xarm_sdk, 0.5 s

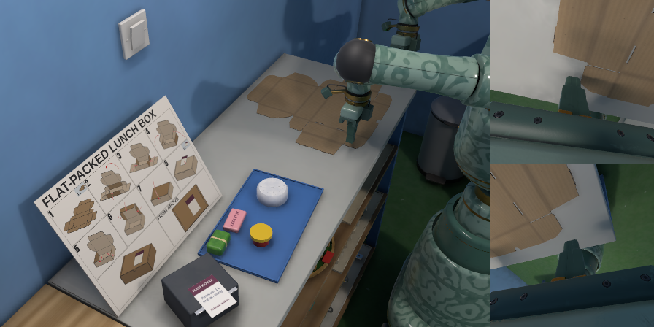R 394 -230 72, -8 27 -96, -21 -95 -25, 0. L 411 145 45, -1 6 -100, 1 -100 -6, 0. Base. Camera 60 1347 971, 38 -66 -64, -87 -50 0
right.set_servo_cartesian([393.6, -230.2, 71.6, -165.4, 7.7, -10.6])
right.set_gripper_position(0)
left.set_servo_cartesian([411.3, 144.6, 45.2, -176.8, 0.5, 0.6])
left.set_gripper_position(0)
base.move(0.0, 0.0, 0.0)

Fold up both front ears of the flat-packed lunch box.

right.set_servo_cartesian([406.6, -208.5, 82.0, -174.9, 3.3, -3.8])
left.set_servo_cartesian([411.4, 144.6, 45.6, -176.8, 0.5, 0.6])
base.move(0.1, -0.2, 0.0)
